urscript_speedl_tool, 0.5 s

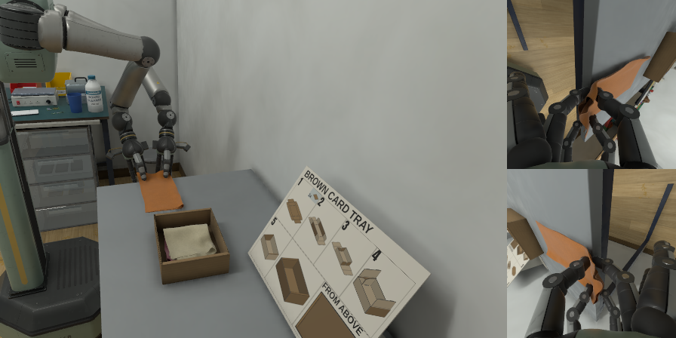R -366 656 1169, 45 72 -53, -30 68 67, 0, tips 0 -10 146, 23 93 137, 0 7 148, -23 91 139. L -290 655 1202, 10 72 -69, 29 -68 -67, 0, tips 0 9 146, 23 -96 135, 0 -7 149, -23 -96 135. Base. Camera 670, 3 45 89, 100 -8 0

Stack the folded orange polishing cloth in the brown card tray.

speedl(in_tool([-0.003, -0.015, -0.017, -0.07, 0.01, 0.01]), a=5) # right
rq_move(255) # right
set_thumb([0.000, 0.000, 0.000]) # right
set_index([0.000, -0.019, 0.012]) # right
set_middle([0.000, 0.000, 0.000]) # right
set_ring([0.000, -0.007, 0.004]) # right
speedl(in_tool([-0.004, 0.017, -0.019, 0.07, -0.01, -0.02]), a=5) # left
rq_move(255) # left
set_thumb([0.000, 0.000, 0.000]) # left
set_index([0.000, 0.015, 0.009]) # left
set_middle([0.000, 0.000, 0.000]) # left
set_ring([0.000, 0.015, 0.009]) # left
set_base([0.000, 0.000, 0.000])
